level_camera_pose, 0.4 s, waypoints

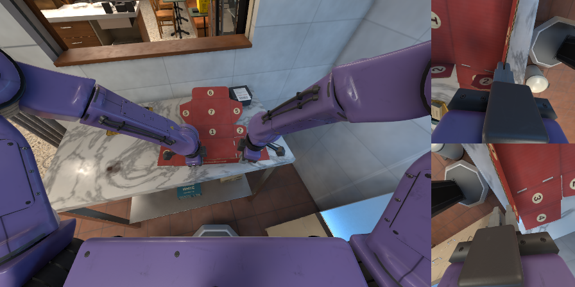R 111 512 282, -14 99 7, 16 -5 99, 14. L -68 546 293, 12 98 18, 6 18 -98, 2. Base. Head 0 55. Camera 611, 0 82 57, 100 0 0
R528628321486599507516495599014 L483637323512598518506518402002 B500500500 E500500

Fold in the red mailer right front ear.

R537637320486599499545507589015 L483637323512598518506517402000
